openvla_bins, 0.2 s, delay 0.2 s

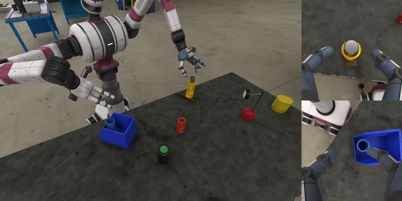R -261 -12 722, 20 36 91, 93 23 -29, 53, tips 0 -36 144, 23 98 133, 0 34 146, -23 102 129. L 253 -177 984, 37 93 8, -85 37 -37, 66, tips 0 43 144, 23 -101 131, 0 -41 147, -23 -100 132. Camera 728, -3 -75 -66

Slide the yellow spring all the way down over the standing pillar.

128 128 128 128 128 128 107 128 128 128 128 128 128 128 128 128 128 128 128 121 112 128 128 128 128 134 128 128 128 128 128 128 128 128 128 128 128 128
